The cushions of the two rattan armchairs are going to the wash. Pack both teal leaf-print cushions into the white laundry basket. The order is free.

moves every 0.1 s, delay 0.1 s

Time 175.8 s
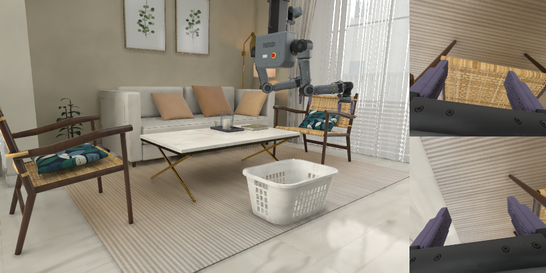C511 R795558848500600500443500582094e706512834 L738546925500600500442500582094e649509933

hold
R503499497499499498500 L495503507502501500500
R506498492497498496500 L487507517505502499500
R509498487495497494500 L478511528507502498500
R512497484493496492500 L471513536509503498500
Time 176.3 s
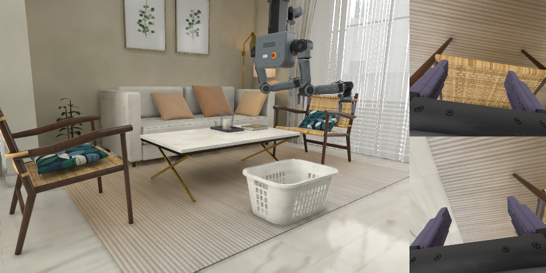C511 R798557845504600497441505581094e706512832 L734548930501600505444497583094e646510936

R514496482492495491500 L468514539511504498500
R516495482492495491500 L468515540511504499500
R516494481493495491500 L468514540511503499500
R516493482493495491500 L467512539511504499500
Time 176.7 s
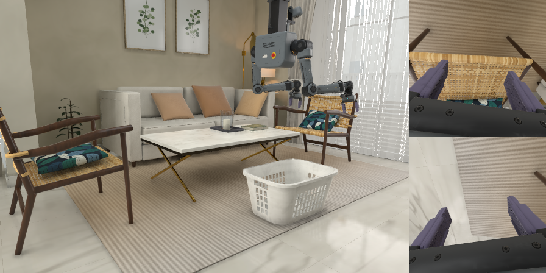C511 R804555837518597486437523574094e708511821 L720554948505598521448484584094e631511950

R514493483492495491500 L465511539511504500500
R514491483492495491500 L464511538511504500500
R515489482492495491500 L464510538511504500500
R515489483492495491500 L463509538511503501500
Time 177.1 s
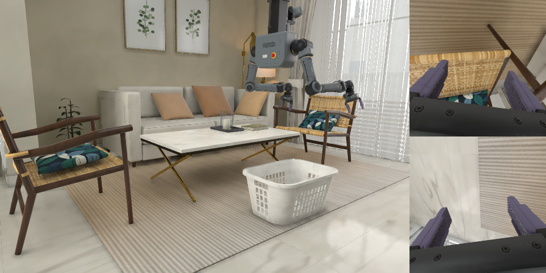C511 R810551829533591476436540565094e710507808 L704559965508593537454470583094e615505967

R515489484492495492500 L463507537511503501500
R515487485492495492500 L462506536511503501500
R514486486491495492500 L462504536510502502500
R513485486491495492500 L462503535510502502500
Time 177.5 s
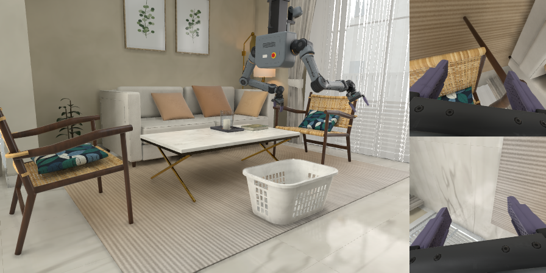C511 R817546822546583467437556554094e714501794 L688562982509585552458456579094e605490987

R513484485491494492500 L461502534509501502500
R513483486492494492500 L461499536509500502500
R512483487492495493500 L460497536508499502500
R512481488491495493500 L461495537507498501500
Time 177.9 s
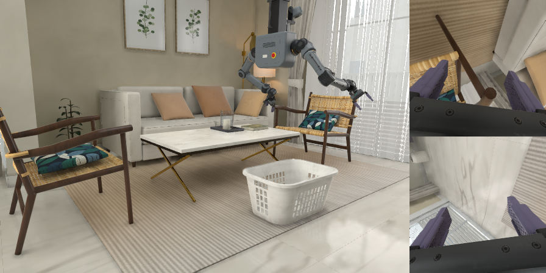C511 R822539816558571461441570540094e722489780 L671562999507576564460443572094e604471999

R511480488490494493500 L462493536507497501500
R511480488491494493500 L463491536507496501500
R511479489491495493500 L463489536506494501500
R509478490490495493500 L463487537505493500500
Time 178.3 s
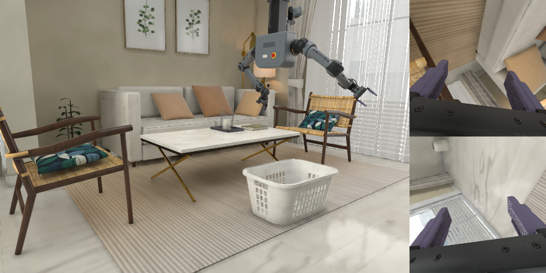C511 R828530810569558457447581524094e731473771 L654558999503569572456436563094e604455999

R509476491490494494500 L463485538505493499500
R509476491491494494500 L466483537506493499500
R508475491491494494500 L467482536505492499500
R508471490490494495500 L467481536505491498500
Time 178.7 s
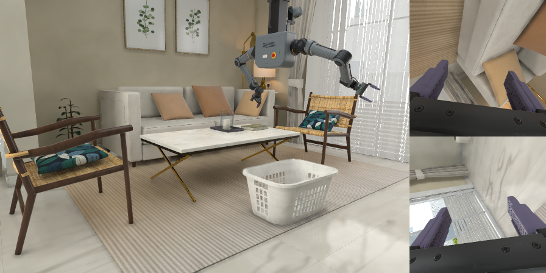C511 R831519806578544456454588507094e741455767 L639551999496563577449432553094e595444999

R506473490491495496500 L470483531505493499500
R504479492494496497500 L478486524504495499500
R504483494496497498500 L483489518502495499500
R504485498496497499500e498493497 L485490516502495499500
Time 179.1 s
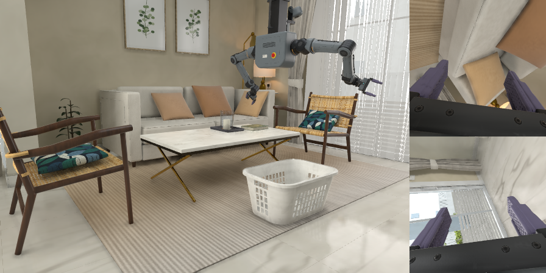C511 R834508802584535458459591493094e747438766 L627544999489559580442431543094e584438999

R504482498497496499500e483519490 L482488519503495499500
R502475492497495500500e464535480 L475485525504493499500
R501470486498496499500e455535480 L469482528504492499500
R503468486501497500500e448542486 L468481528504492499500
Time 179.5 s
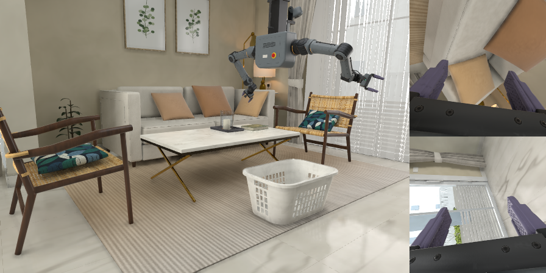C511 R835499800586533461460591486094e739444762 L618538999482555582437430533094e578434999

R504468488505498501500 L468481528505491499500
R502469488508498502500e471529501 L467480529505491499500e490489492
R501470489511499502500e461568527 L465478529505491499500
R501471489512500502500e471593553 L463478528504490499500
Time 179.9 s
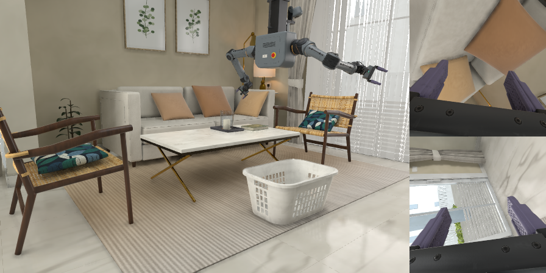C511 R836485795586537466458591492094e718461758 L603529999472549582433429520094e572429999

R499475494514500502500e495584569 L461477530505490499500
R499479497512500501500 L465479527505491500500
R501483495509501501500 L474484519503493500500
R502488495505501501500 L485491509502495500500
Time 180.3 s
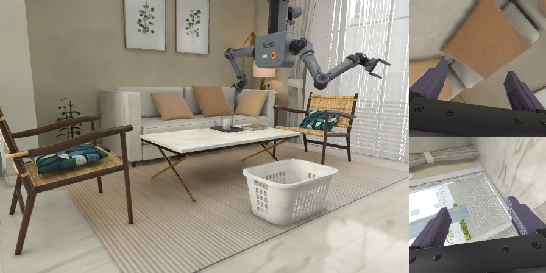C511 R836475792586545474457589510094e715494784 L587520999461544581430429505094e568426997

L494497503501498500500
hold
R500501500500500500500
hold
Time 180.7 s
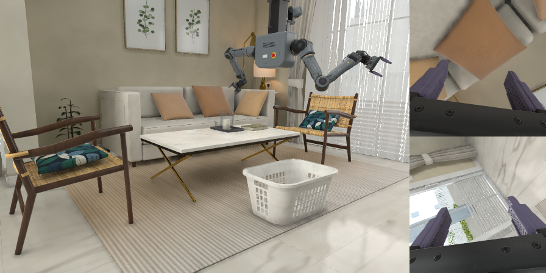C511 R836473791585546474456589513094e720498793 L584518999459543580430429502094e567426996

B500498494
B500492481
B500485464
B501479450
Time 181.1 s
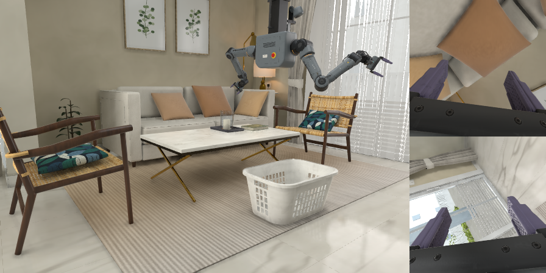C511 R833473782584546471456589515094e718498790 L593518999462543582430429505094e571426997

B501475441
B502474436
B503474436
B503476442
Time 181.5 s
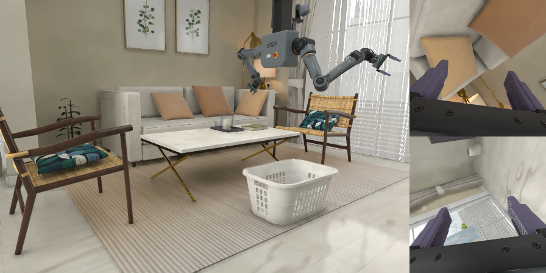C511 R820473740577546456460589523094e708498771 L640519999478544587432429518094e599426999

B502480452
R499500501 B502486465
B501493481
B501497491
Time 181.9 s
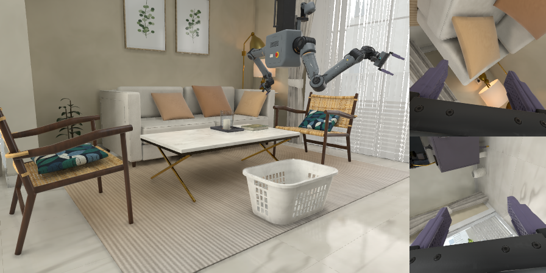C511 R805472712571546446464589528094e697498757 L673519999490544589435429527094e625426999

B503496485
B506490468
L503502496 B508484452
B510481442
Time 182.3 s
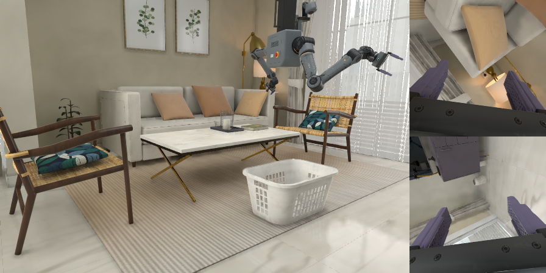C511 R796473702566546441466589531094e693498753 L690518999496543590437429532094e635426999

B511479436
B510479436
B509481441
B508484451
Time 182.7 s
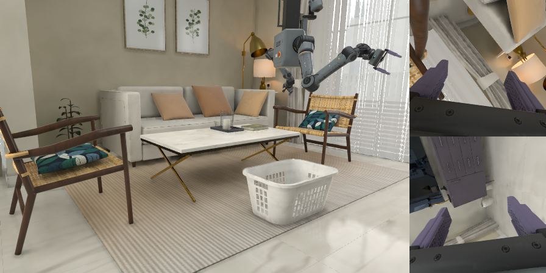C511 R770473670554546429472589536094e678498741 L738518999514543589445429543094e669426995

B506489465
B504494481
B502498490
B502499485
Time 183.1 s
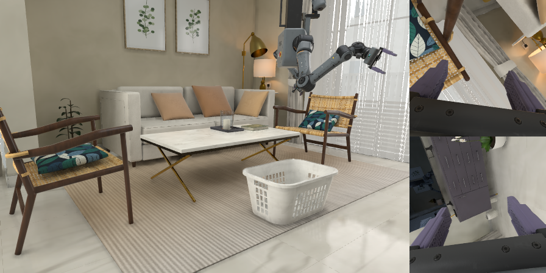C511 R755473656547546425476589539094e669498736 L759519999522543587449429548094e688426989

B503499469
B505497453
B507496441
B508495435
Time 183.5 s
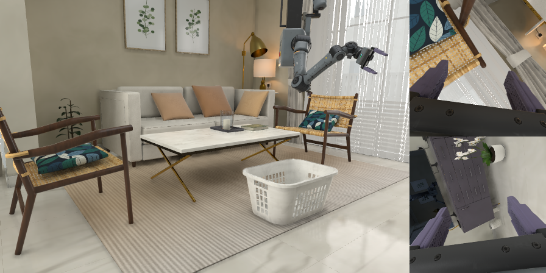C511 R735473648538546420480589541094e660498736 L782518999532543584455429554094e702426986

B508495435
B507496439
B506497448
B504497460
